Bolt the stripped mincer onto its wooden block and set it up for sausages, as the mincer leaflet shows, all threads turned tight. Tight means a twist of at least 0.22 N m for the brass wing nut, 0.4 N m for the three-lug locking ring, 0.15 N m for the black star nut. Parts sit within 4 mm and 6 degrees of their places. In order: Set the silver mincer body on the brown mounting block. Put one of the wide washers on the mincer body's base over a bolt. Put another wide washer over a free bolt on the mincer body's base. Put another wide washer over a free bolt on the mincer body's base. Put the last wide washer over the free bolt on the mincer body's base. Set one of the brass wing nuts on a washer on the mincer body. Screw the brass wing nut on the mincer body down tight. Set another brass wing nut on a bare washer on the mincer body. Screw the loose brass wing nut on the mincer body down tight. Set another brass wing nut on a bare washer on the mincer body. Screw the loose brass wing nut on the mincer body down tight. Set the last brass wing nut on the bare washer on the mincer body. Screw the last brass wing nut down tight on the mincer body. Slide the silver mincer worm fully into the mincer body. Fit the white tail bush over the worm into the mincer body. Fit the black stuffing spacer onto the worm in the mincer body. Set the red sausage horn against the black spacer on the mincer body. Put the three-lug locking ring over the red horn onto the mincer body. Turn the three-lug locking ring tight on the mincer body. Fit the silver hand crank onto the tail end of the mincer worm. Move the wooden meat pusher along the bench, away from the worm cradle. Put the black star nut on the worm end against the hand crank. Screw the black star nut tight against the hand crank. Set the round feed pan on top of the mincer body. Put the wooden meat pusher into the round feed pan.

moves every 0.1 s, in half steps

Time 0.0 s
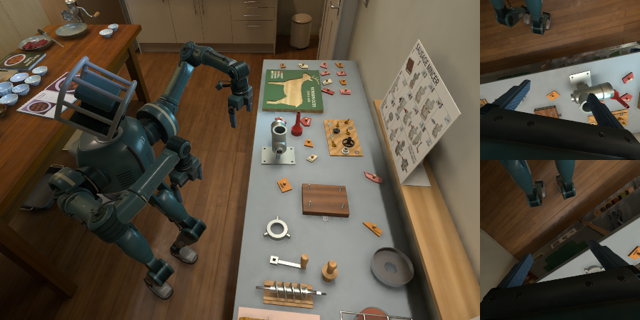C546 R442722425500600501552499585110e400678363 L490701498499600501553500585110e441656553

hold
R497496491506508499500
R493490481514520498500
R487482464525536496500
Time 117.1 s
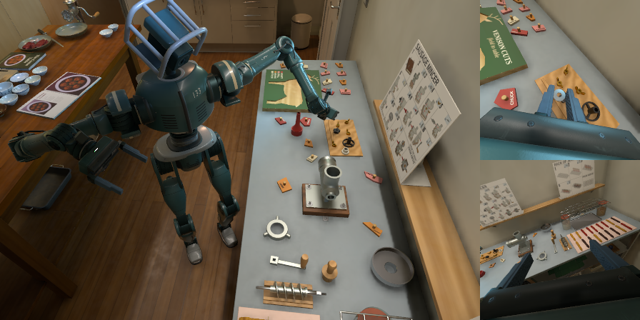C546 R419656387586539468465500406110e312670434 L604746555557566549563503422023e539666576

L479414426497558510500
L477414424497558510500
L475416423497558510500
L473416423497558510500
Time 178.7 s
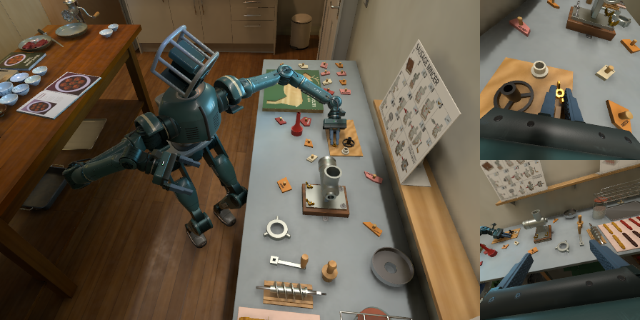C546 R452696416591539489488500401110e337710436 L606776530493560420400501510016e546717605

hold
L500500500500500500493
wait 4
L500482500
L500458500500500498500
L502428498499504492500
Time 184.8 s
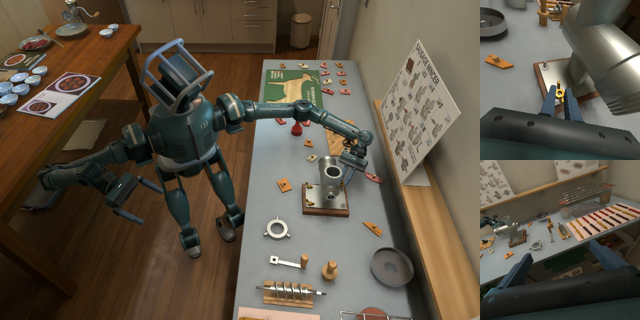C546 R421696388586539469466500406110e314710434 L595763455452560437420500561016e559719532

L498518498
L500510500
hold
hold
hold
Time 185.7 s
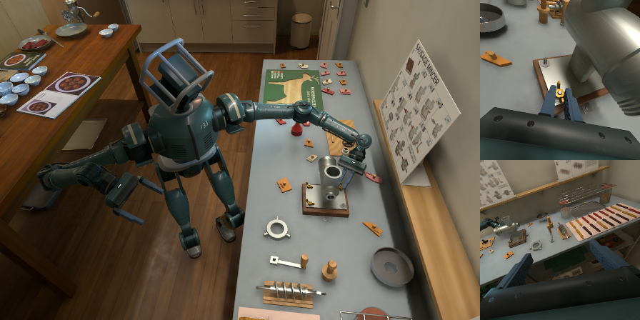C546 R421696388586539469466500406110e314710434 L594767454452560436420500560016e559721531

hold
L502504502502500500518
hold
L500502502
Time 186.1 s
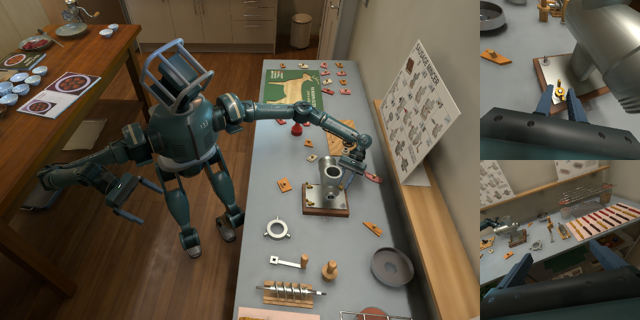C546 R421696388586539469466500406110e314710434 L595767455452560436420500560031e559721531

hold
hold
hold
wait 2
L505482505500498500500
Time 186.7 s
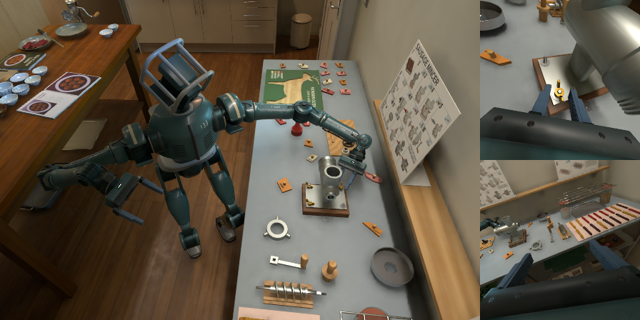C546 R421696388586539469466500406110e314710434 L594767455452560437420500560034e559721531

L513466510502494498540
L519466505509480497540
L521476493515468494540
L520488487517464492540
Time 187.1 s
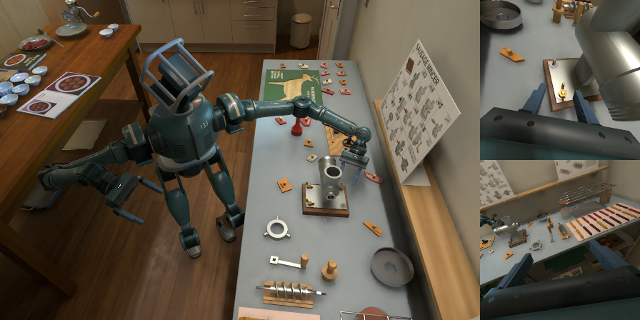C546 R421696388586539469466500406110e314710434 L599760455465567434411498546057e559718536

L518494487515466494537
L514498490511474496500
L509500493509482497500
L505500497504490499500
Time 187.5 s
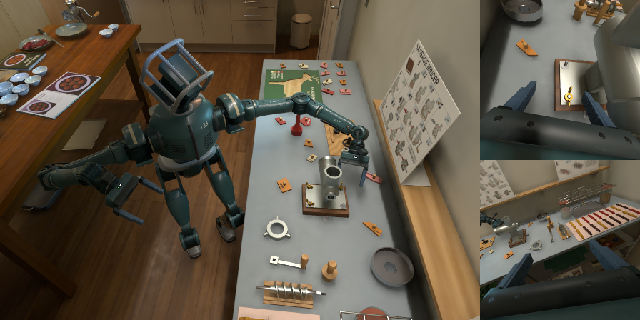C546 R421696388586539469466500406110e314710434 L601760453478573435405498530090e558716540

hold
L500500500
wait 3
L500514500
L498528498
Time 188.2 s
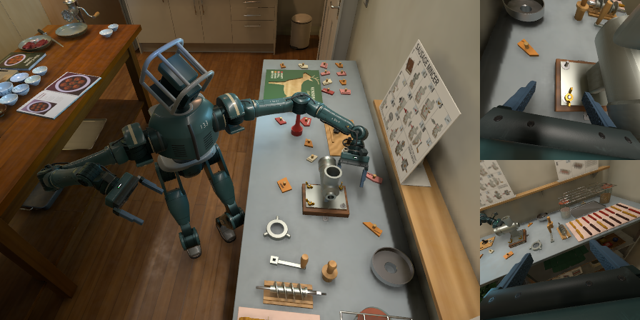C546 R421696388586539469466500406110e314710434 L601761453478573435404498530090e558716540

L503530496
L507524497
L510514516
L514506530
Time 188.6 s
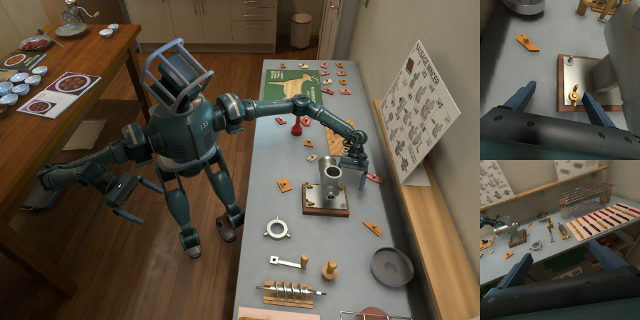C546 R421696388586539469466500406110e314710434 L602766453478573435405498530090e558717539

L528500526
L541500510e505498466
L544500490
L538500477
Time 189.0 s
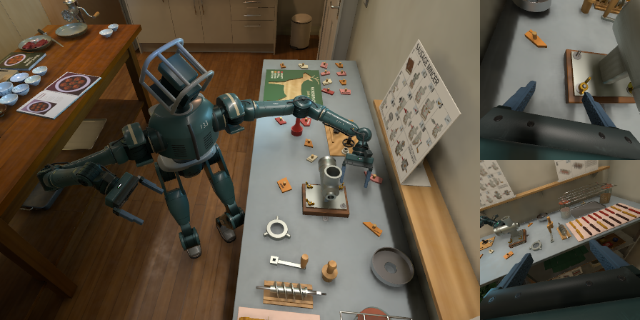C546 R421696388586539469466500406110e314710435 L609766456478573435405498530090e559717534

L519500464
L499500455
L487500450
L483500451
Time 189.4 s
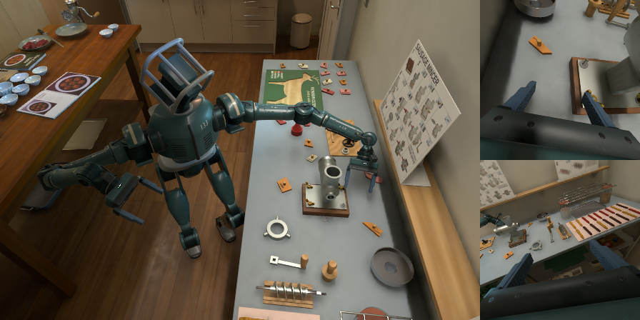C546 R421696388586539469466500406110e314710435 L611766449478573435405498530090e560718524

L471500465
L461500488
L456500510
L459500520500500500500
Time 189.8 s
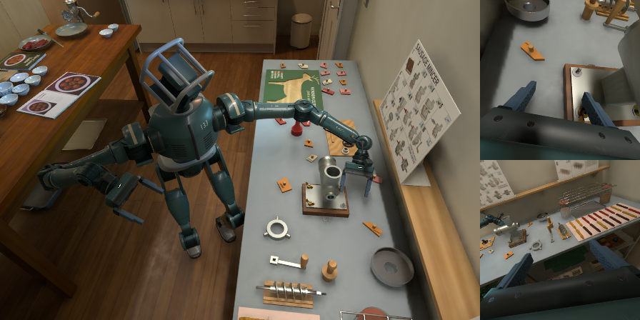C546 R421696388586539469466500406110e314710435 L604766445479573435404499529089e560718530

L475500531
L488500541
L505502549
L513504550
